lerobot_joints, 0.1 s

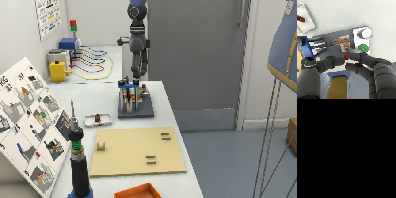R joints 115 42 -126 119 -65 7 -96, 661 -240 125, 0 1 -100, -18 -98 -1, 4, tips 0 -16 159, 15 14 161, -15 7 158. Torso joints 687. Camera 623 989 520, 0 -93 -38, -100 0 -1
{"j1.pos": 115.3, "j2.pos": 41.7, "j3.pos": -126.2, "j4.pos": 119.2, "j5.pos": -64.6, "j6.pos": 7.5, "j7.pos": -96.5, "grip.pos": 2, "thumb_x.pos": 0.0, "thumb_y.pos": -15.5, "thumb_z.pos": 158.8, "index_x.pos": 15.2, "index_y.pos": 14.2, "index_z.pos": 160.5, "middle_x.pos": -15.2, "middle_y.pos": 6.9, "middle_z.pos": 158.0, "t1.pos": 686.9}

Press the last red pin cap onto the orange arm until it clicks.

{"j1.pos": 110.7, "j2.pos": 42.3, "j3.pos": -124.6, "j4.pos": 118.6, "j5.pos": -65.0, "j6.pos": 3.6, "j7.pos": -97.0, "grip.pos": 0, "thumb_x.pos": 0.0, "thumb_y.pos": -10.9, "thumb_z.pos": 156.4, "index_x.pos": 15.2, "index_y.pos": 7.9, "index_z.pos": 157.4, "middle_x.pos": -15.2, "middle_y.pos": 6.8, "middle_z.pos": 157.9, "t1.pos": 687.1}
